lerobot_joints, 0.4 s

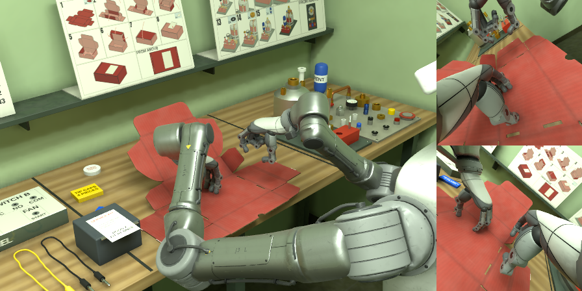R joints 43 24 -29 123 17 -98 40, 649 -98 898, 27 5 -96, 94 21 27, 27, tips 15 21 122, 17 81 123, 7 47 81, -11 43 71. L joints 58 28 -32 88 75 -84 -26, 695 48 819, 1 0 -100, -18 98 -1, 59, tips 12 -13 134, 25 -88 136, 7 -89 135, -11 -89 131. Torso joints 562. Base. Camera -261 893 1573, 66 -62 -43, -69 -72 -2
{"right_j1.pos": 43.3, "right_j2.pos": 23.5, "right_j3.pos": -29.3, "right_j4.pos": 123.1, "right_j5.pos": 16.6, "right_j6.pos": -98.4, "right_j7.pos": 40.4, "right_grip.pos": 26, "right_thumb_x.pos": 14.8, "right_thumb_y.pos": 20.6, "right_thumb_z.pos": 121.9, "right_index_x.pos": 16.6, "right_index_y.pos": 80.7, "right_index_z.pos": 123.4, "right_middle_x.pos": 6.5, "right_middle_y.pos": 47.3, "right_middle_z.pos": 80.7, "right_ring_x.pos": -10.5, "right_ring_y.pos": 43.3, "right_ring_z.pos": 71.3, "left_j1.pos": 57.6, "left_j2.pos": 27.5, "left_j3.pos": -32.1, "left_j4.pos": 87.9, "left_j5.pos": 75.2, "left_j6.pos": -84.0, "left_j7.pos": -26.2, "left_grip.pos": 57, "left_thumb_x.pos": 12.4, "left_thumb_y.pos": -13.1, "left_thumb_z.pos": 134.0, "left_index_x.pos": 25.1, "left_index_y.pos": -88.1, "left_index_z.pos": 135.7, "left_middle_x.pos": 6.7, "left_middle_y.pos": -89.2, "left_middle_z.pos": 135.4, "left_ring_x.pos": -11.2, "left_ring_y.pos": -89.0, "left_ring_z.pos": 131.3, "t1.pos": 561.7, "forward.pos": 0.0, "left.pos": 0.0, "turn_left.pos": 0.0}

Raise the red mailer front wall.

{"right_j1.pos": 37.7, "right_j2.pos": 20.6, "right_j3.pos": -39.0, "right_j4.pos": 135.1, "right_j5.pos": 5.8, "right_j6.pos": -101.8, "right_j7.pos": 45.1, "right_grip.pos": 27, "right_thumb_x.pos": 14.4, "right_thumb_y.pos": 20.6, "right_thumb_z.pos": 121.9, "right_index_x.pos": 16.5, "right_index_y.pos": 80.3, "right_index_z.pos": 123.4, "right_middle_x.pos": 6.5, "right_middle_y.pos": 47.3, "right_middle_z.pos": 80.7, "right_ring_x.pos": -10.5, "right_ring_y.pos": 43.3, "right_ring_z.pos": 71.2, "left_j1.pos": 57.4, "left_j2.pos": 27.0, "left_j3.pos": -33.6, "left_j4.pos": 86.6, "left_j5.pos": 74.2, "left_j6.pos": -84.2, "left_j7.pos": -26.5, "left_grip.pos": 64, "left_thumb_x.pos": 12.5, "left_thumb_y.pos": -11.4, "left_thumb_z.pos": 134.1, "left_index_x.pos": 24.0, "left_index_y.pos": -96.1, "left_index_z.pos": 135.5, "left_middle_x.pos": 7.4, "left_middle_y.pos": -93.1, "left_middle_z.pos": 137.2, "left_ring_x.pos": -11.3, "left_ring_y.pos": -89.3, "left_ring_z.pos": 131.2, "t1.pos": 561.2, "forward.pos": 0.0, "left.pos": -0.1, "turn_left.pos": 0.0}
